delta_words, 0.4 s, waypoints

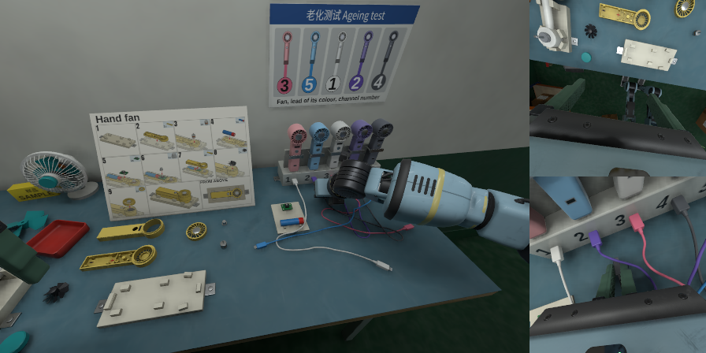R 197 438 471, 0 79 62, 100 0 -1, 11. L -321 219 103, 0 100 0, 99 0 10, 110. Base. Camera 454, 0 61 79, 100 0 0

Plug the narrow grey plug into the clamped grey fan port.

R left 10 up 49 near 22 tipaway 0 close 11 L right 0 B500500500
